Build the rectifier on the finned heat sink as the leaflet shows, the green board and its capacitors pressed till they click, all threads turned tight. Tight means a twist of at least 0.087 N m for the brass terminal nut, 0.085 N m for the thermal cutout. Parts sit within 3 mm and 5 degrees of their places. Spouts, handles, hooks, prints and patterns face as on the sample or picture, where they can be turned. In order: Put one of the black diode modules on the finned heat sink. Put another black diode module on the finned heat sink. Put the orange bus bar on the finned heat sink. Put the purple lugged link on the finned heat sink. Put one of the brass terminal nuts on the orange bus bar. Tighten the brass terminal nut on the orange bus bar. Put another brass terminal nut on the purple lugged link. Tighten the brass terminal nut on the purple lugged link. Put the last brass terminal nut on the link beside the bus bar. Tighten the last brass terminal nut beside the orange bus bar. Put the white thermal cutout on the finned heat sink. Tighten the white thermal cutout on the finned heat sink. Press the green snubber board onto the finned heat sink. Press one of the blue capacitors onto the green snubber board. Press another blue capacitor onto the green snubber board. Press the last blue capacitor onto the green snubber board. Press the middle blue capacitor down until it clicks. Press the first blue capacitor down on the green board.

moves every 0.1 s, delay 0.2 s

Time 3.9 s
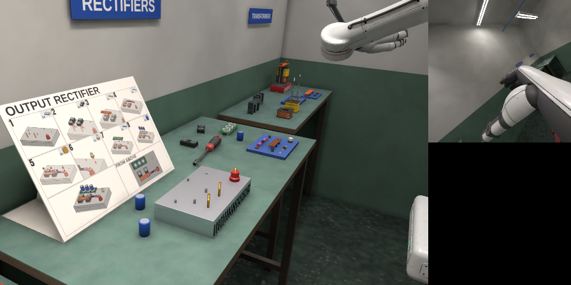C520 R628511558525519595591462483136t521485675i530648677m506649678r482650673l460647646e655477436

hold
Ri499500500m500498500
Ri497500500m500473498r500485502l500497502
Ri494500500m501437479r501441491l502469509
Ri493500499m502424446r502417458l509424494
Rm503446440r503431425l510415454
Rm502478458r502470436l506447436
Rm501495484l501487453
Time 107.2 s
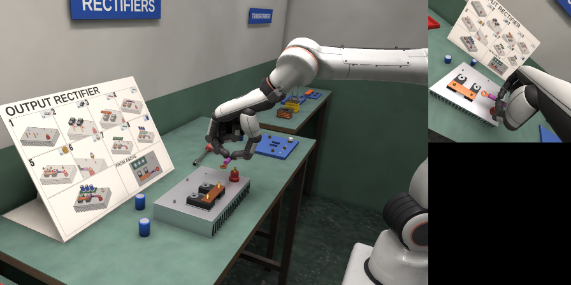C520 R515589458500600501411500545000t524552654i526579657m509564589r485560580l469559573e650530447

R498508493
R500508498
R501506500
R501504500
R500502501
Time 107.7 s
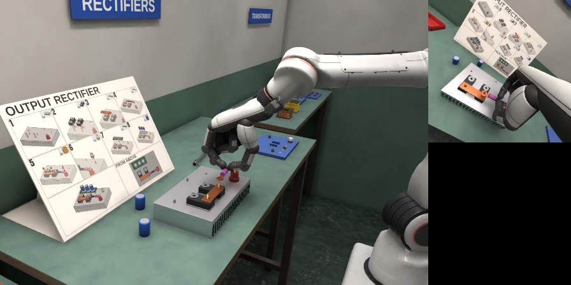C520 R513593452500600500411500545000t524552654i526579657m509564589r485560580l469559573e649530448

hold
hold
R501499500
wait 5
R501500502
hold
R501499501
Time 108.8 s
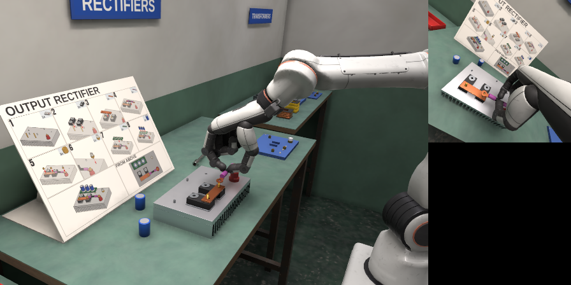C520 R513594452500600500410500544000t524552654i526579657m509564589r485560580l469559573e649530448

hold
hold
R501501501500502500500
R502502502500503500500
R502503502
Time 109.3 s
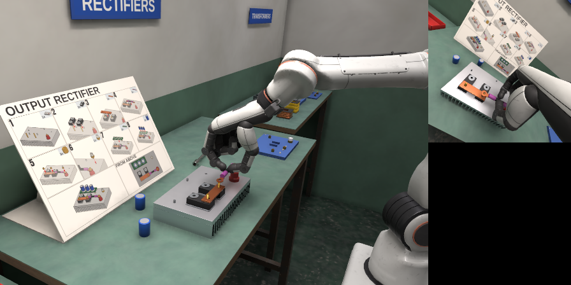C520 R513594453500600500411500545000t524552654i526579657m509564589r485560580l469559573e649530448

R501502501500501500500
R500502500
R500502500
R501502501
R501501501
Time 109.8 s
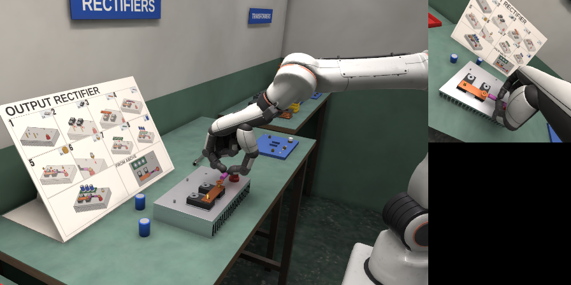C520 R513596453500600500412500547000t524552654i526579657m509564589r485560580l469559573e649530448

Rt503511495r500501499
hold
hold
R501502500
R501504500
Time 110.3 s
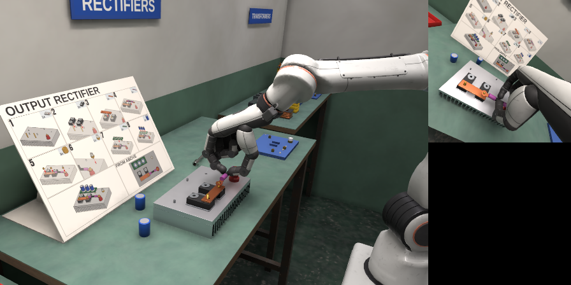C520 R513596453500600500412500547000t525552654i526579657m509564589r486561579l469559573e649530448

R501503501
R501502501
hold
hold
hold
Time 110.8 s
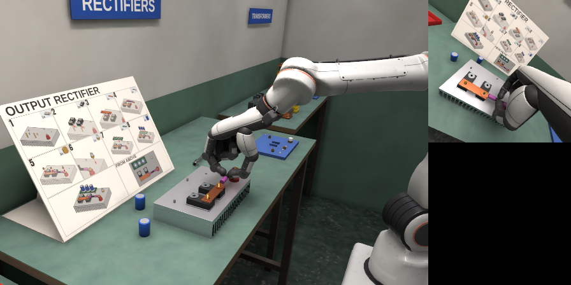C520 R514598453500600500412500547000t525552654i526579657m509564589r486561579l469559572e649530448

R500501500
R500503500t501508496i501492496
Rt500503499i500497499
R501500501t500499500i500501500
Rt500498500
Rt500498500i500502500
Rt500497500i500503500
Rt500495500i499506500m500499503r500499502l500499502
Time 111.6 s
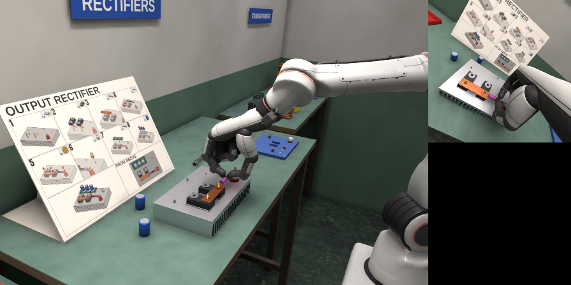C520 R513599453500600500412500547000t525551654i526580657m509564589r486561579l469559572e648530448

Rt500497500m500499508l500500504
Rm500499508r500497508l500499505
Rm500500509r500498506l502496505
Rm500501505l501497506
Rm500500503r500500503l500500504
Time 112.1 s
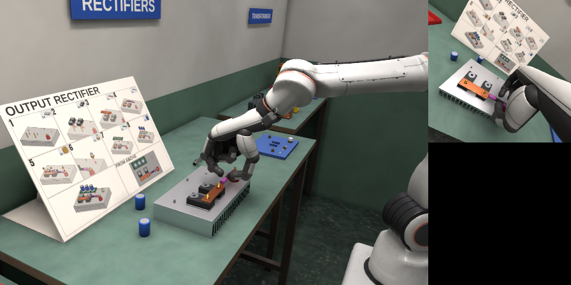C520 R513599453500600500412500547006t524547654i525586657m509563597r486558585l469558577e648530448

Rm499500503r500500503l500501504
Rr500500503
Rm500500503r500500503
Rr500500503l501499501
R501495500m500499502l501499501
R501490501t500502500i500498499m500499502r500499502
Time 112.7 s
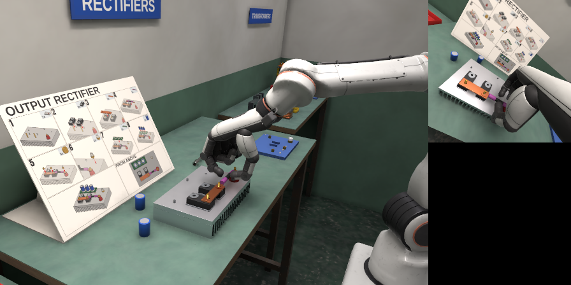C520 R513599453500600500412500547007t524547654i525587657m509563603r486558591l469556584e648530448

R502485504500502500500t500503499i500496498m500499500r500499500
R505483509500504500500t500502500i500498499m500500501r500500501
R513485520500509500500t500502499i500497499m500500499r500500499l500500499
R520487532500514500500t500500501i500500501m500500501r500500501l501500500
R526493542500520500500t500501499i500498499m500500499r500500499l500500499
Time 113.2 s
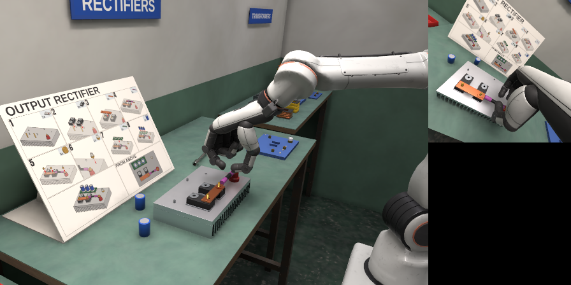C520 R514593455500600500413500550002t525549654i525584656m509562605r486557593l470555585e649530448

R528497546500524500500t500499501i500501501m500500501r500500501l500500501
R527500547500527500500
R526502546501528499500
R526503544501529498500l501500500
R525504542501529498500
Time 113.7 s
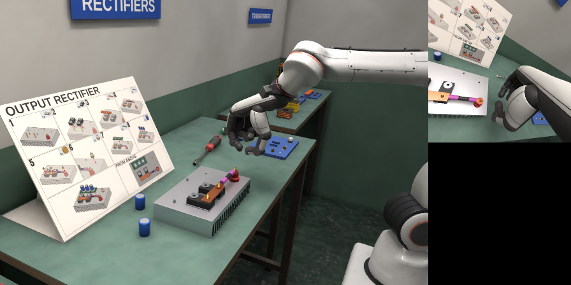C520 R526590476499600499438500578002t525549654i525584657m509561605r486557594l469555585e655531445

R523505541501528499500
R523505541501528499500
R523505541501529498500
R523507541501529498500
R524509543501528498500
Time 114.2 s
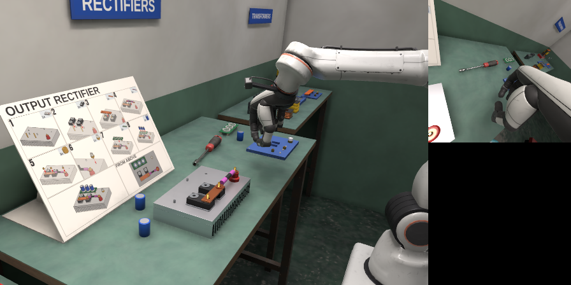C520 R539592499498600498486501599003t525549655i525585657m509561605r486557594l470555585e650531443

R526510545502528499500
R526512547501527499500
R525513544501525498500
R521514538501520498500
R516514528501514499500
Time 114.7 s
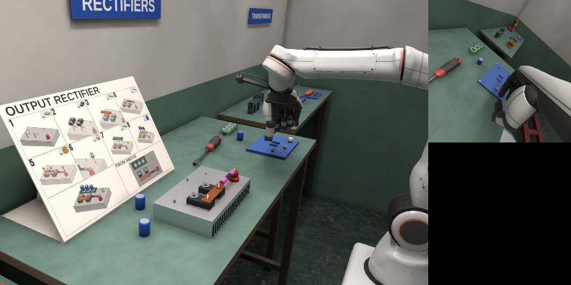C520 R551596522499600499537502593003t525549655i525585657m509561605r486557594l470555585e638529445

R512514519501509499500
R508513512501506499500
R504511507501504499500
R502508504
R501507502501501500500
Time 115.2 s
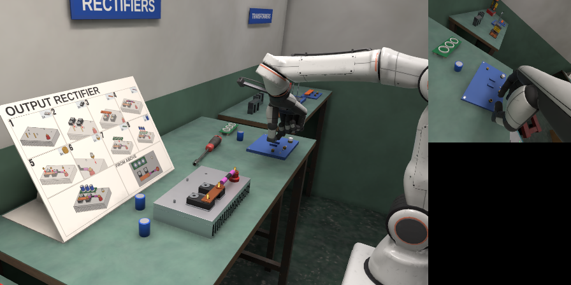C520 R559604536500600499559501581003t525549655i525585657m509561605r486557594l470555585e630529450

R501505500
hold
hold
hold
R500500500
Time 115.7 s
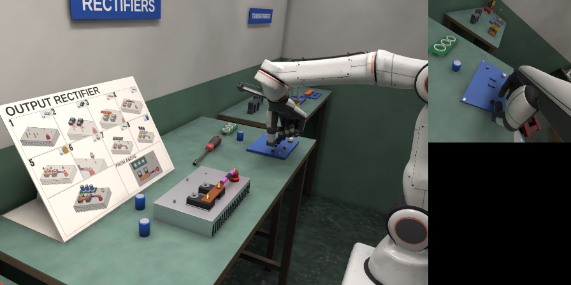C520 R560607537500600500561500579003t525549655i525585657m509561605r486557594l470555585e629529451

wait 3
R499502501500498500500
R496505503500496500500
R495508504500495500500
R495508504500494500500
R497508502
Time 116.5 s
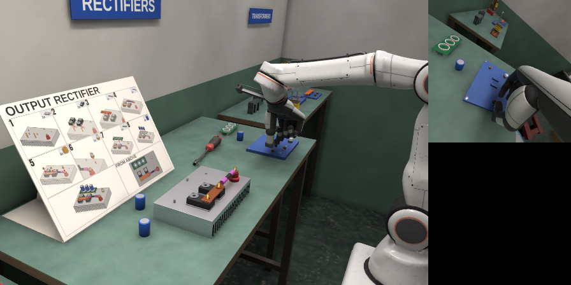C520 R558609538500600500558500582003t525549655i525585657m509561605r486557594l470555585e629529451

R499507501
R500506500
R501504500
hold
hold
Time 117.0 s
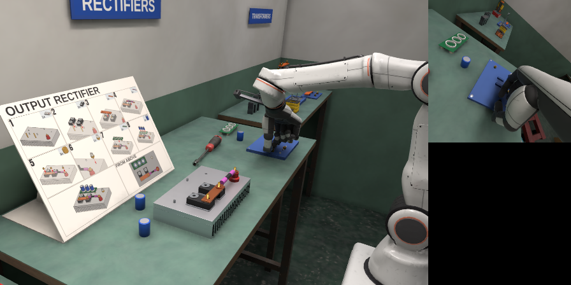C520 R557613539500600500554500584003t525549655i525585657m509561605r486557594l470555585e628529452

hold
Rt500505500i501494500
hold
Rt500505500i501494500
Rt500503500i500494500
Rt500498500i500499500
Rt500501498i500497497m500500499r500500499l500500499
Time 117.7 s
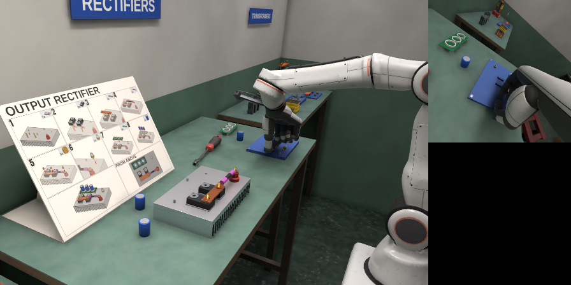C520 R557613539500600500554500584000t525553655i526579657m509561605r486557594l470555585e628529452

Rt501504497i501496496m500500496r500500496l500500496
Ri501496497m500499495l501500496
Rt501506498i501495498m500500495r500500496l501501496
Rm500500495r500500496l501501496
Rm500500495r500500496
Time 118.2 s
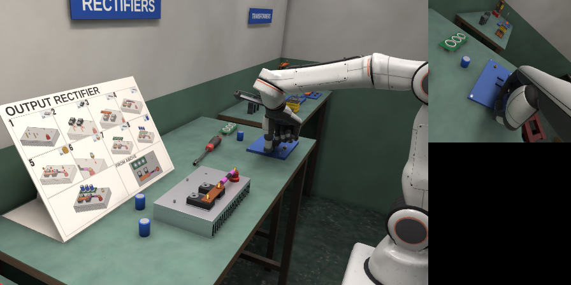C520 R557613539500600500554500584000t525552655i527578656m509561602r486557591l470555582e628529452

Rm500500496r500501496l500501497
Rm500500496r500501496l500501497
Rm500500496r499501496l500501497
hold
R500497500m500501497r499501497l500501497
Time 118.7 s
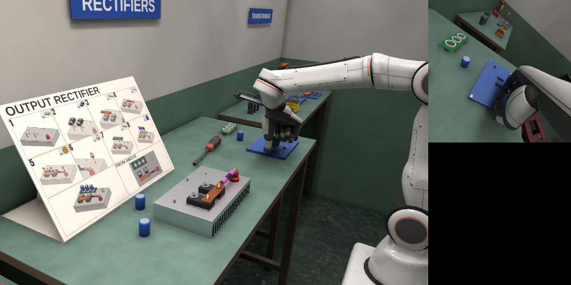C520 R557613539500600500554500584000t525553655i527578657m509561594r486557585l470557576e628529452

R500494499
R501492499
R501492500m500502499r500502499l500501499
R501494500
R501496500
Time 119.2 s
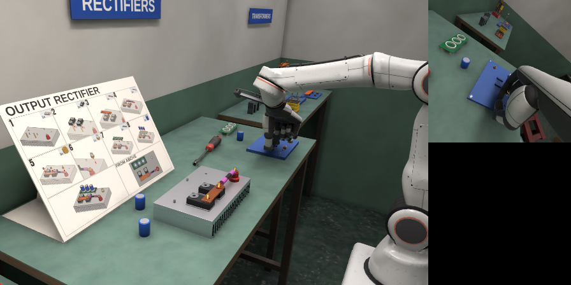C520 R557611539500600500554500584000t525553655i526578657m509562590r486558580l469559573e628529451

Rt500505497r500502499
hold
hold
R500495499500498500500
R499490498500497500500
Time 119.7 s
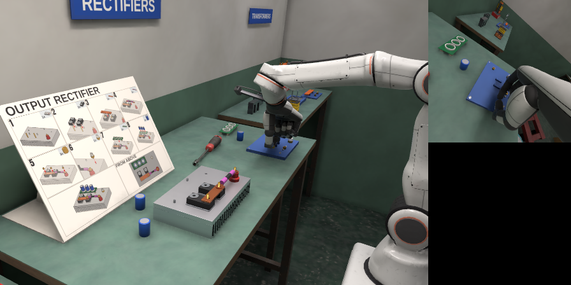C520 R557610539500600500554500584000t524553655i526578657m509564589r486561579l469560572e628529451

R497486494500495500500
R494484488500492500500
R489482477500487500500
R484481468500481500500
R481483463500476500500
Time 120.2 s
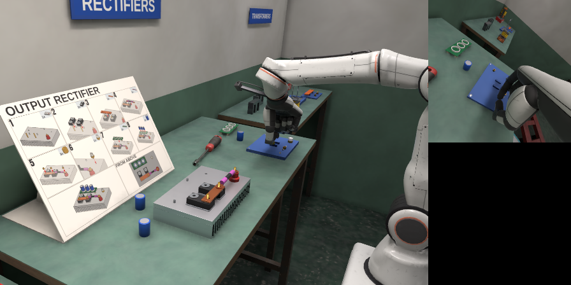C520 R556605537500600500547500588000t524553655i526578657m509564589r486561579l469560572e631529449

R480486460500473500500
R481489461499473501500
R482491463499472501500
R482492465499472501500
R482492466499472501500
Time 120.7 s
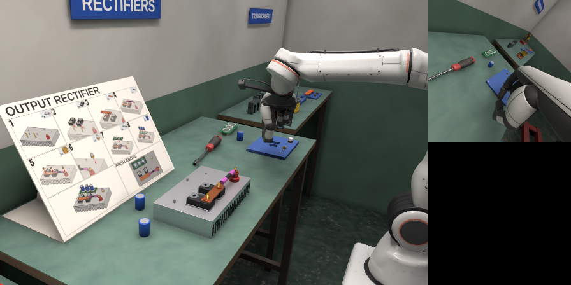C520 R546596517501600501505499600000t524553655i526578657m509564589r486561579l469560572e644530443

R483493467498472501500
R484494468498472501500
R484495469499472501500
R484496470499472501500
R484496469499472501500
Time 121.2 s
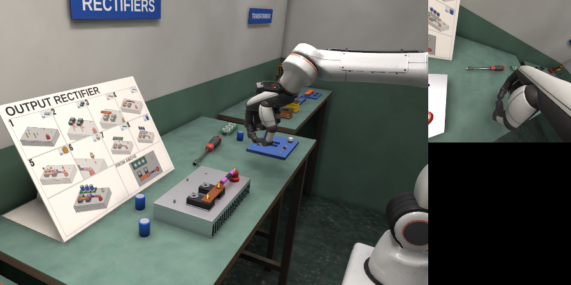C520 R537592498501600501454500589000t524553655i526578657m509564589r486561579l469560572e655532441

R484495469499472501500
R484496469498472501500
R484496470498472501500
R483497469498472501500
R483497469498472501500
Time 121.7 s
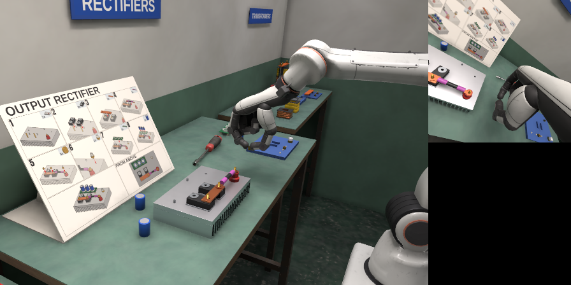C520 R528590481501600501416500554000t524553655i526578657m509564589r486561579l469560572e658532441

R483497468498471501500
R483497468498472501500
R483498467498473501500
R481499465498472501500
R480499463498471501500
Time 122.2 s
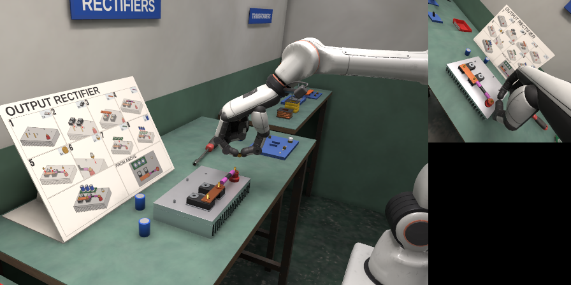C520 R520589464501600501400501504000t524553655i526578657m509564589r486561579l469560572e653531443

R480500462498472500500
R479501460498473500500
R478502458498474500500
R481504464498480500500
R485506471498485501500
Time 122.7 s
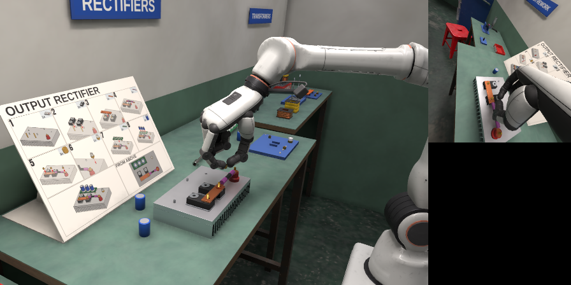C520 R509588443501600501411501454000t524553655i526578657m509564589r486561579l469560572e638529446

R489507479498489501500
R492507486498493500500t502506498
R496509493499496500500
R499509497
R501506500
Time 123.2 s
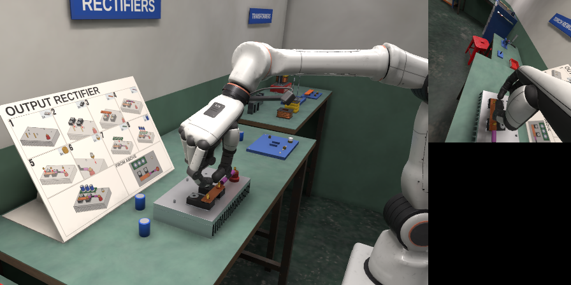C520 R502591429500600501427501431000t524553655i526578657m509564589r486561579l469560572e626529448

R501504501
hold
hold
hold
hold
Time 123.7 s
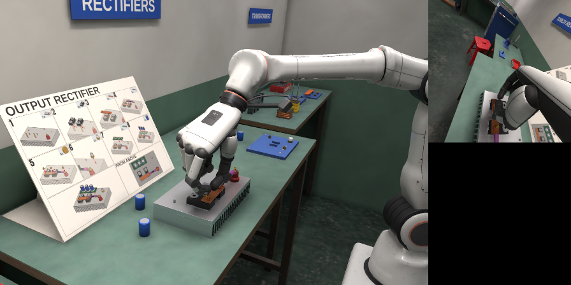C520 R502595428500600500428500431000t525553655i526578657m509564589r486561579l469560572e625529448

hold
R501500501
R501501501
R500502501
R500502500
R501502500
hold
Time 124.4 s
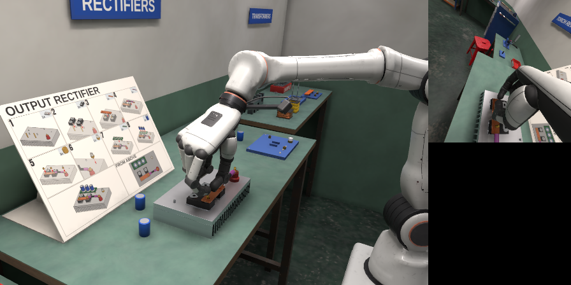C520 R501596428500600500428500431000t525553655i526578657m509564589r486561579l469560572e625529448

R501501501
R501501501
hold
hold
hold
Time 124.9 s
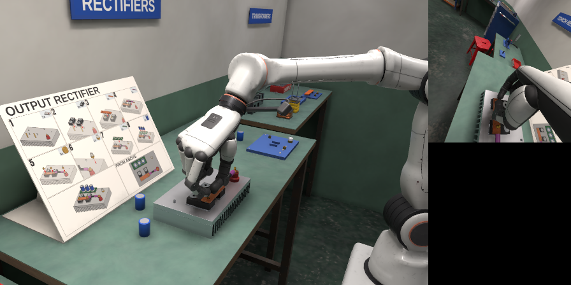C520 R502597428500600500428500431000t525553655i526578657m509564589r486561579l469560572e625529448

R501501501t501507496i501494497
R501502501t501508496i501493497
R501503501
R501503501t500507496i501492495
R501501501500503500500
R501501501500508500500
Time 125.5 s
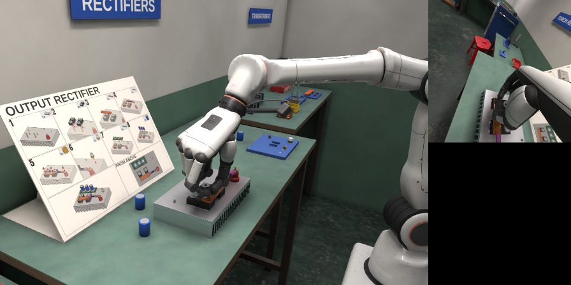C520 R502598428500600500428500431000t525553655i526578658m509564589r486561579l469560572e625529448

R501501501500513500500
R501501501500518500500
R501500501500521501500
R501500501500522501500
R501500501500522501500
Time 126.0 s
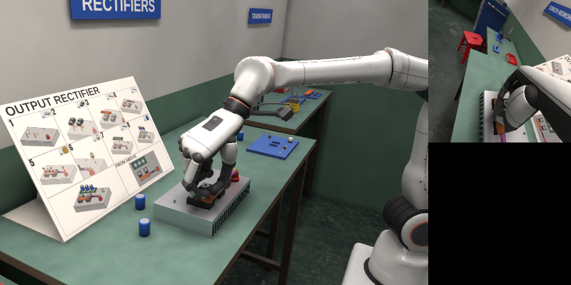C520 R501598427501600500417501445000t524553654i526578657m509564589r486561579l469560572e629529447

R501500501500521501500
R501500501500521500500
R501500501500521500500
R501500501501521500500
R501500501501521500500
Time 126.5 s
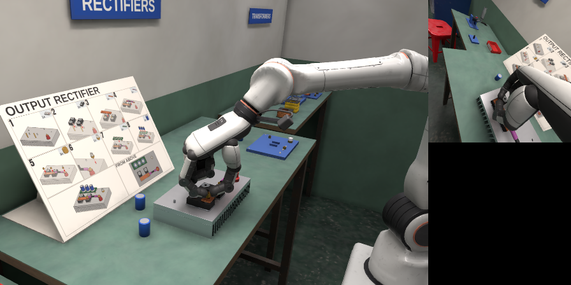C520 R501598427500600499402500482000t524553654i526578657m509564589r486561579l469560572e636529447

R501500501500522500500
R501500501500524500500
R501500501501527500500
R501500501501531500500
R501500501500536500500
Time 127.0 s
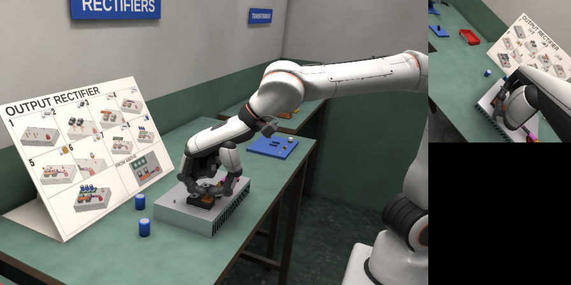C520 R501598428500600499403500524000t524553654i526578657m509564589r486561579l469560572e636529447

R501500501500541500500
R501499500500542500500
R501500500500542499500
R501500500500541499500
R501500500500540499500
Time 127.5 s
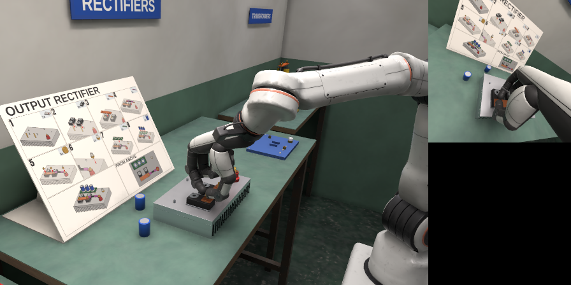C520 R501598428499600500440500580000t524553654i526578657m509564589r486561579l469560572e623530443

R501500500499535499500
R500500499499530498500
R500500499499522498500
R500500499499515499500
R501500499499508499500
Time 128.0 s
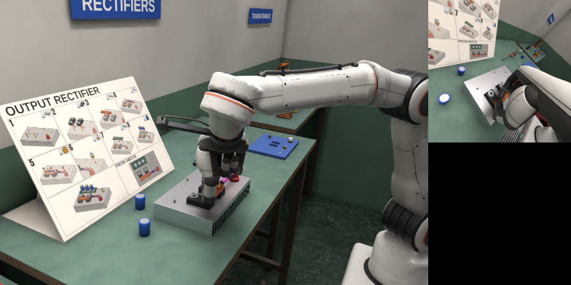C520 R501598428499600500505500600000t524553654i526578657m509564589r486561579l469560572e602536434

hold
hold
Rt502505498i501494497
Rt500502499i500498499
Rt500499500i500501500
